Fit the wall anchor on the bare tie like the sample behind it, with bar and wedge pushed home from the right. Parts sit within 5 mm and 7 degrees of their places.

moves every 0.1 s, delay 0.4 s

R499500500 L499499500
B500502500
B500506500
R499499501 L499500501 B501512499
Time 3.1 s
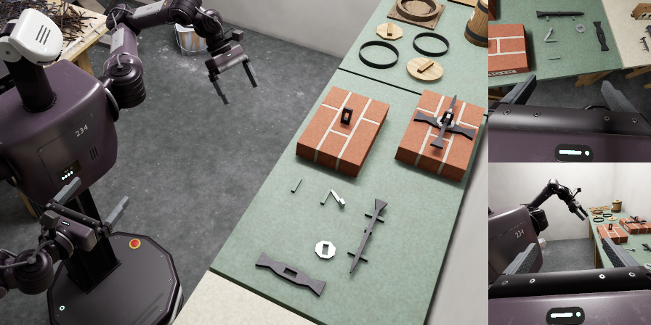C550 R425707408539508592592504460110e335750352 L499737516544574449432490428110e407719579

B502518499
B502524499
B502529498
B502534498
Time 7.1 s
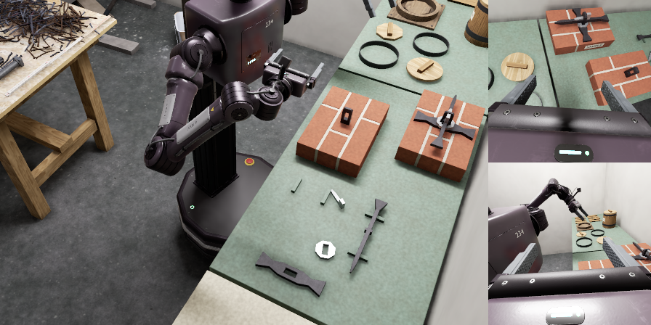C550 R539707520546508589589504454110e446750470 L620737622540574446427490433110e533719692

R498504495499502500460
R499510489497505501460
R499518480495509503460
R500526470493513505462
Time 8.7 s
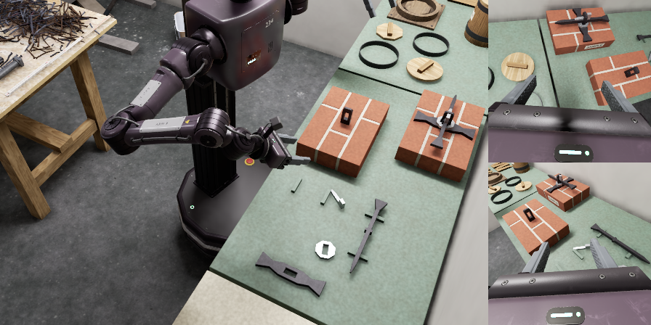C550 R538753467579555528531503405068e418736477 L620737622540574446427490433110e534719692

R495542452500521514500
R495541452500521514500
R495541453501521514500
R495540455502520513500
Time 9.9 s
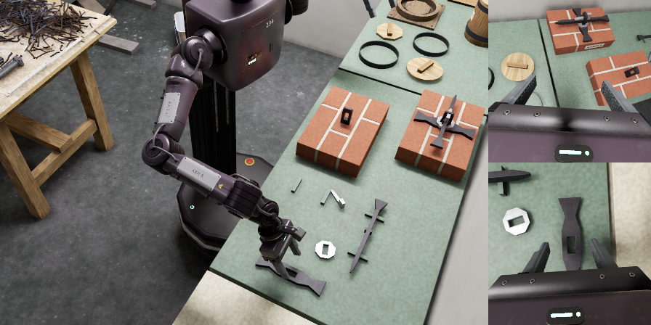C550 R532801412538591480453500412068e447747468 L620737622540574446427490433110e533719692

hold
hold
R500498501
R499498502
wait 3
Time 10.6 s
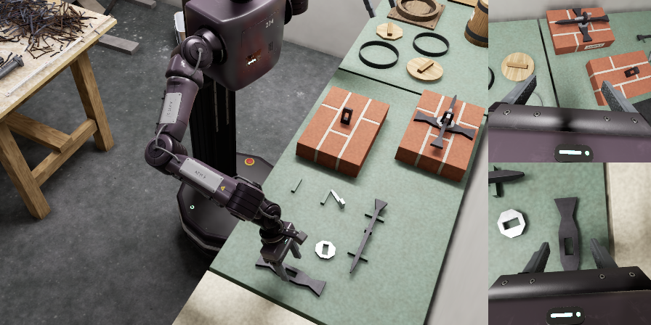C550 R532801412537591480452500412068e447747468 L620737622540574446427490433110e533719692

R500505501
R500510501500501500500
R500515501
R500516501
R500514501
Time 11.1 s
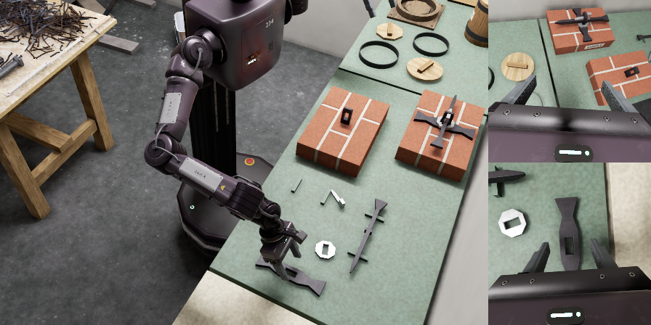C550 R532801412537591480452500412068e447747468 L620737622540574446427490433110e533719692

R499511501500500499460
R499507501500500499460
R499503500500500500460
hold
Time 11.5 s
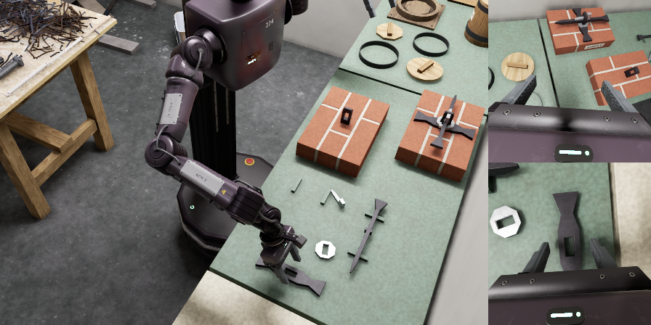C550 R533808412537591479451500413068e447749469 L620737622540574446427490433110e533719692

R500500501500500500460
R499499501500501500460
R499499501500501500490
R499499501500500500490
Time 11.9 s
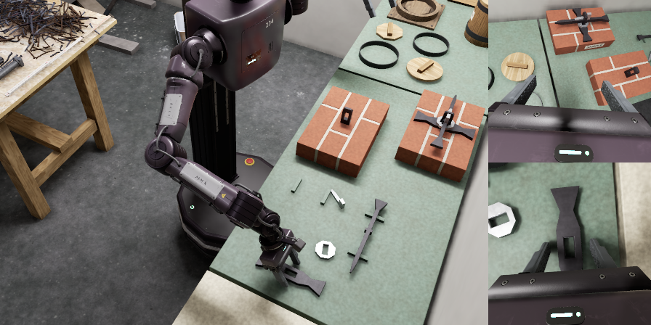C550 R533811412537591480451500413052e447750469 L620737622540574446427490433110e533719692

R499499500500500500490
hold
hold
hold
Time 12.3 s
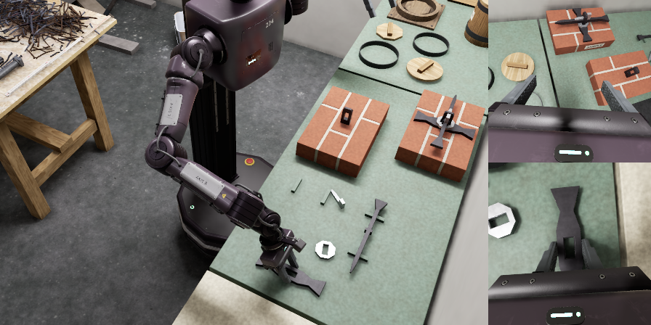C550 R533811412537590479451500413040e447750470 L620737622540574446427490433110e533719692

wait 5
R499491503
R501483509
R509474522
R515469537
R518470546e500490496
R519475549e500483493
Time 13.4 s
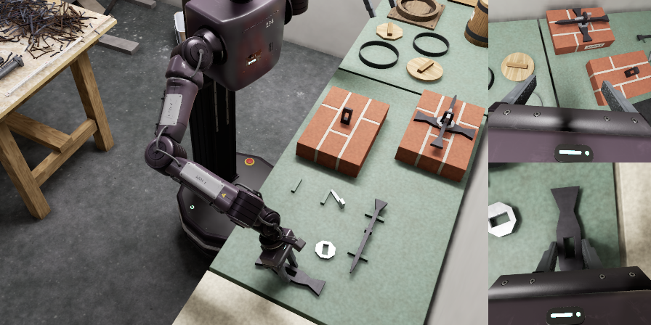C550 R533808414537591480451500413040e446749469 L620737622540574446427490433110e533719692

R519480550e504482492
R520482551e510483492
R520483551500499500500e515481491
R519483551e519481491
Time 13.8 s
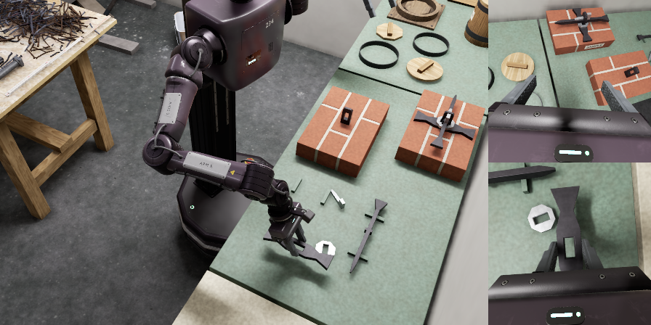C550 R540797432537591479451500413040e445745468 L620737622540574446427490433110e533719692

R519484551e524482492
R520484552e528480492
R520485552e535477494
R519486551e538473496
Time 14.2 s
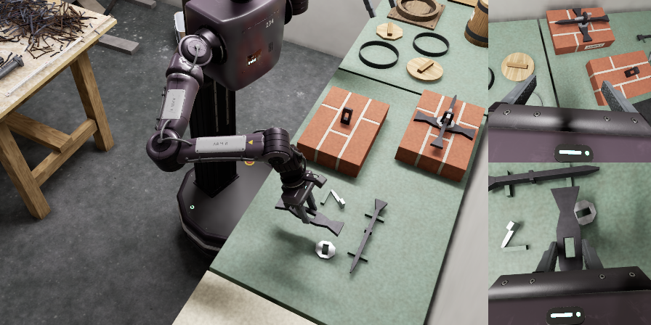C550 R549791454537591479451500413040e452737464 L621737622540574446427490433110e533719692

R519486551e541471499
R519486551500499499500e544467505
R519485551e547463510
R519486551e548462516
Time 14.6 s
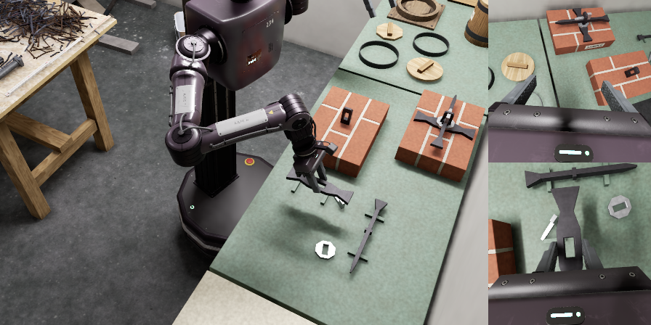C550 R558785477537591479451500413040e467727462 L621737622540574446427490432110e533719692

R519486551e546457522
R518487550e544457529
R518486550e542457536
R518487551e538458542
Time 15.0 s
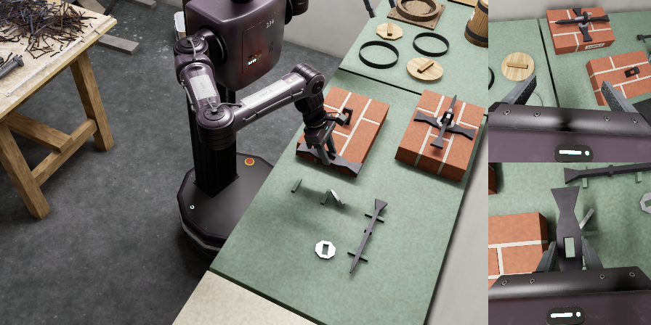C550 R568780499537591479452500412040e487711466 L621737622540574446427490433110e533719692

R519487551e534460548
R519488551e530468550
R518489550500499500500e526475551
R516493546e522487545
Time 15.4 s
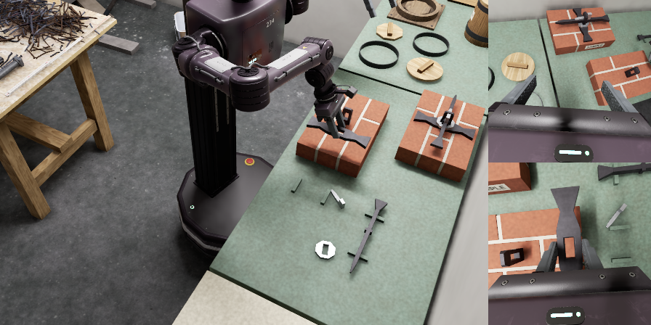C550 R576775522537591479452500412040e506692481 L621738622540574446427490433110e533719692

R510501529e516499528
R503509512e510506511
R499507501e505505503
R498501499e502502501
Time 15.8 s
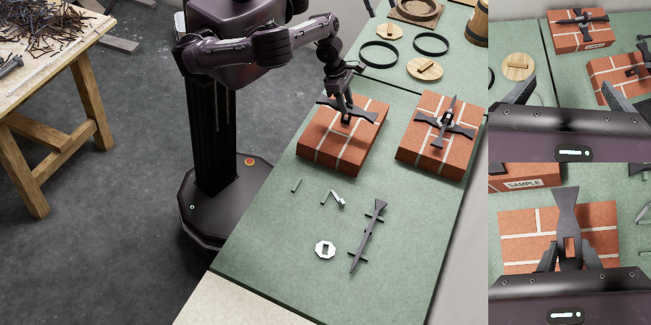C550 R585772544536591479452499412040e518682503 L621738623540574446427490432110e533719692

Re501500501
hold
hold
R499501500
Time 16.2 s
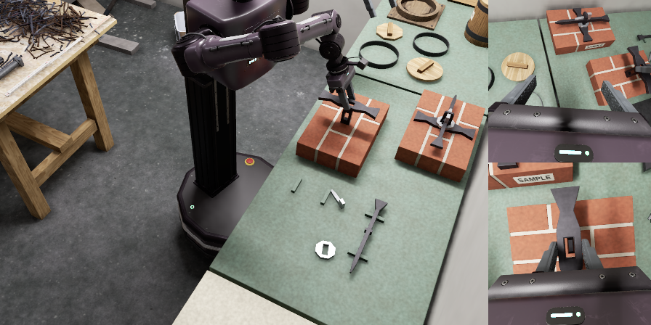C550 R586775546537591480453500412040e521683506 L621737622540574446427490433110e533719692

R499505499500501499500
R498507499
R498509499
R498511500
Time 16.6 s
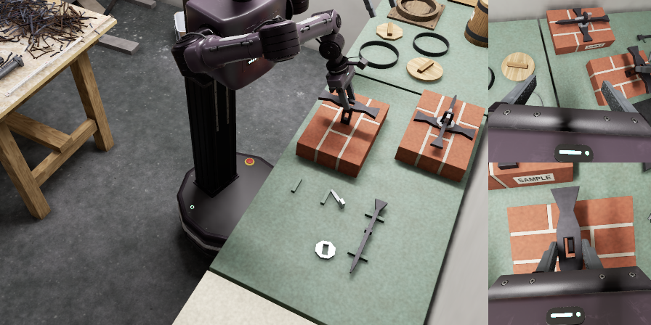C550 R587776547537591480453500412040e521684506 L621738623540574446427490433110e533719692

R498514501
R498518500
R498520500
R498519500
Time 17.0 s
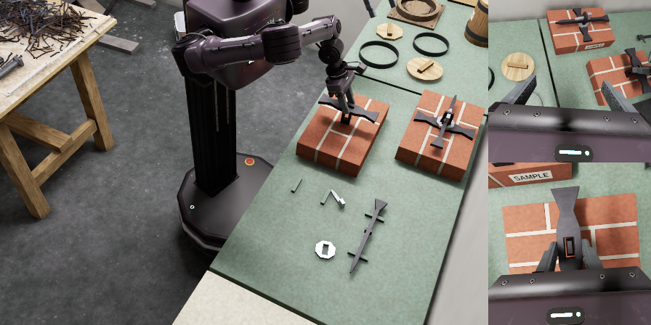C550 R587781546537591480452500412040e523686506 L621738622540574446427490433110e533719692

R498515501
R498510501
R498506500
hold
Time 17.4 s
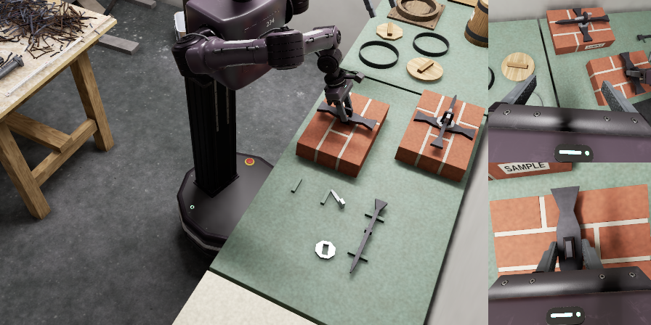C550 R587790546537591480452500412040e525691507 L621738622540574446427490433110e533719692

hold
hold
hold
hold
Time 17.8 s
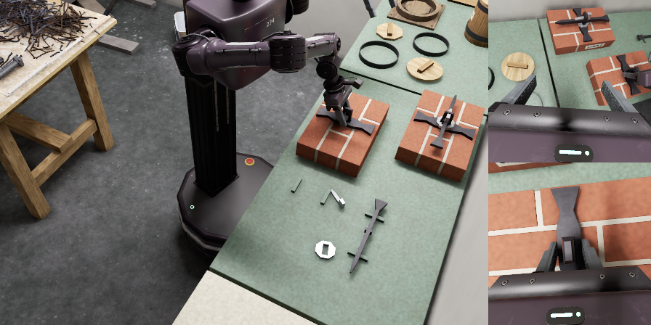C550 R587794546537591480452500412040e526694507 L621738622540574446427490433110e533719692

hold
hold
R498499500500500500528
hold
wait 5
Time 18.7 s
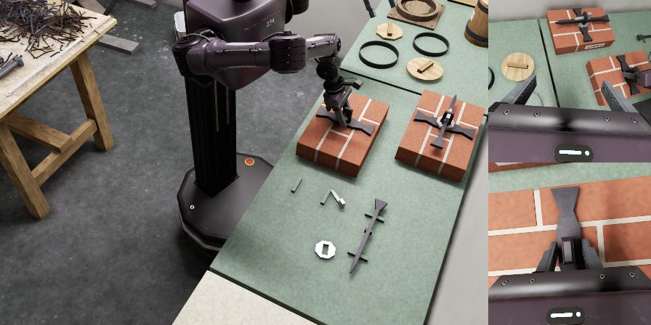C550 R587794546537591480452500412042e526694507 L621738622540574446427490433110e533719692

hold
hold
hold
R499491500500500500514e497492501
R499480499
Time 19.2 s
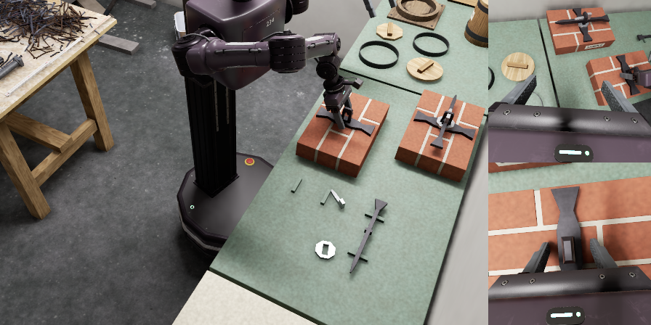C550 R587794546537591480452500412068e526694507 L621738622540574446427490433110e533719692

R497466495
R496457490
R493458477500501500500
R490466464500503500500
R488481455500503500500
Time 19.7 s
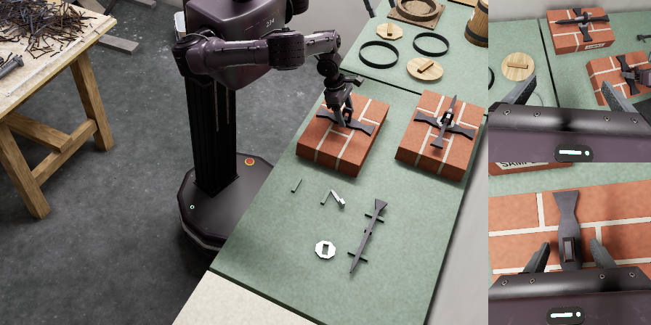C550 R587788546537591480452500412068e523688506 L621738623540574446427490433110e533719692

R487494450500503500500
R487506448500504500500e474502471
R487512449500504500500e476505474
R486514450500504500500e476508475
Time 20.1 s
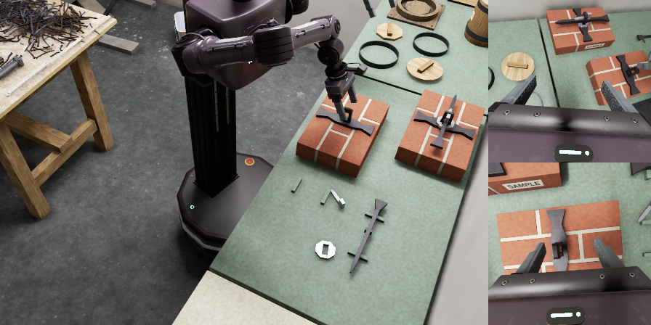C550 R584772534537591479450500414082e512681495 L621738622540574446427490433110e533719692

R486515450500505500500e476510477
R487515449500506500500e477511479
R486516449500506500500e478512481
R486516450499506500500e479511484
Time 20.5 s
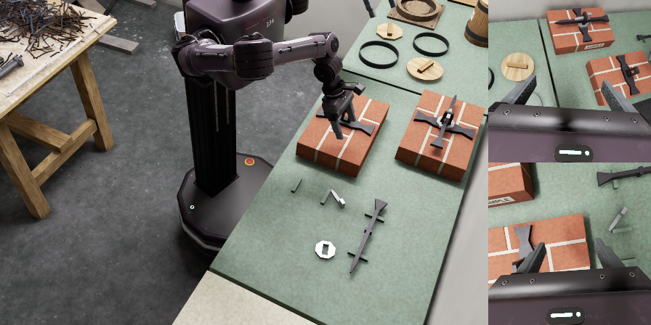C550 R578775511535591477445500416082e500683482 L621738622540574446427490433110e533719692

R487515450499507500500e480511486
R487514450500508499500e482511488
R486515450500509499500
R486515449500509500500e484518488
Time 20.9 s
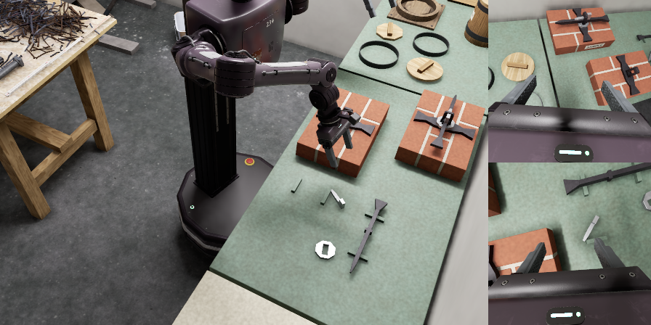C550 R573783489533591474438500422082e490688473 L621738622540574446427490433110e533720692

R486515449500509500500e485522488
R486515449500510500500
R487515450499510500500e490520492
R487514452499510500500e493521493
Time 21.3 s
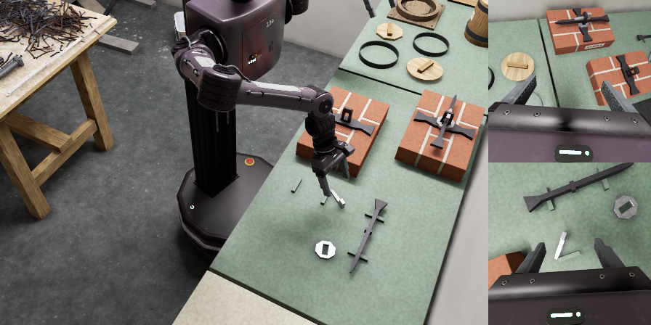C550 R567789466530591470429500430082e481694468 L621738622540574446427490433110e533720692

R487514456500509500500
R490510467500507500500
R493505480500504499500
R497501491499502499500
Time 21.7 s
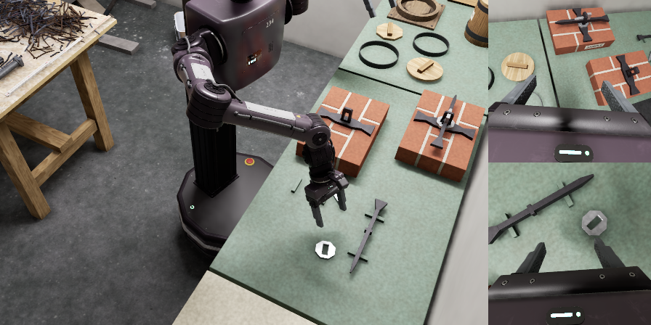C550 R562797444525591466419500441082e477703464 L621737622540574446427490433110e533719692

hold
R500499501500500500500
hold
hold
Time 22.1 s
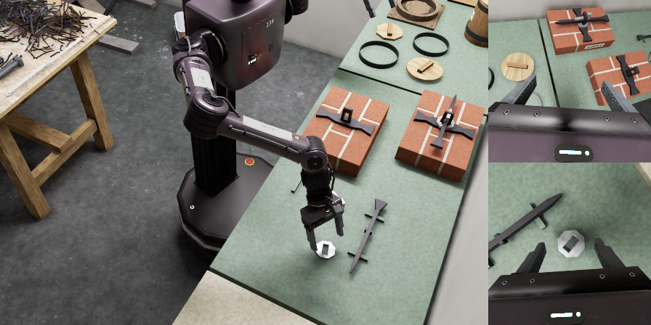C550 R558801431522591464414500449082e476706463 L621737622540574446427490433110e533719692

hold
hold
R499500501
hold
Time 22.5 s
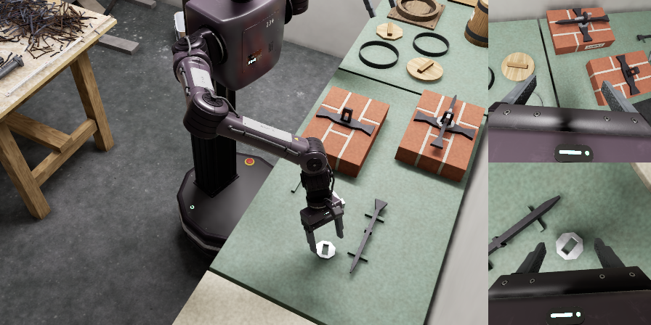C550 R558801431522591464414500449082e476706463 L621737622540574446427490433110e533719692

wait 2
R499505501
R499510501
R499514500500499500500
R500516500
R499514500
R499510501500500500460
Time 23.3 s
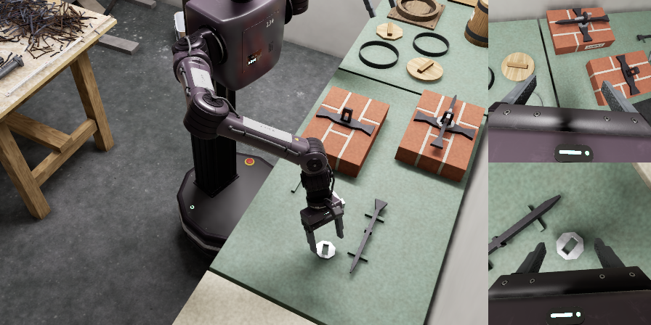C550 R558802431522591464414500449082e477707463 L621737622540574446427490433110e533719692

R499507501500500500460
R499504500500500500460
hold
hold
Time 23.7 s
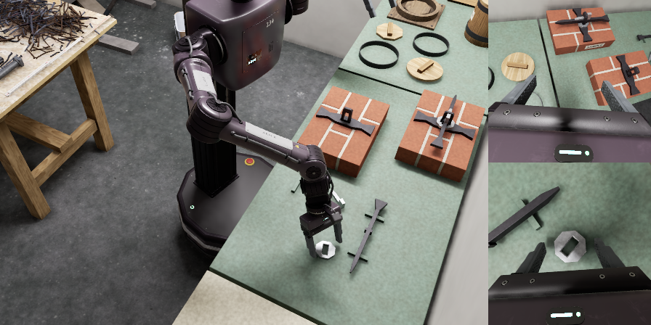C550 R559809431522591464414500448082e478711463 L621737622540574446427490433110e533719692

R499499500500500500460
R499499500500500500460
R499499500500500499490
R499499501500500499490
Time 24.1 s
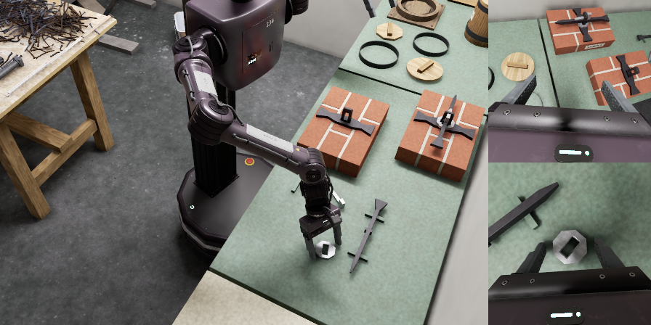C550 R559811431521591464414500448067e479711463 L621737622540574446427490433110e533719692

R499499501500500500490
hold
R499499500
hold
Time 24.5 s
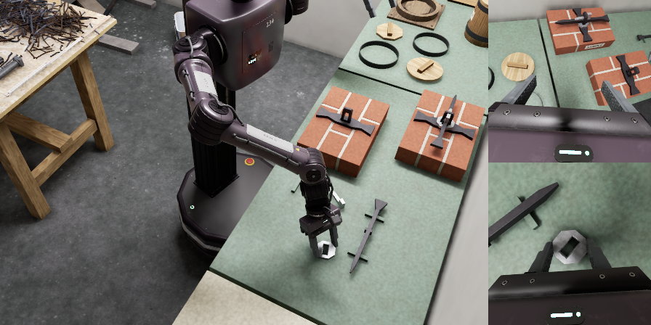C550 R559811431522591464414500448055e478711463 L621737622540574446427490433110e533719692

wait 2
R499491502500499500500
R500483507500498500500
R504475520500493500500
R508471534500489499500
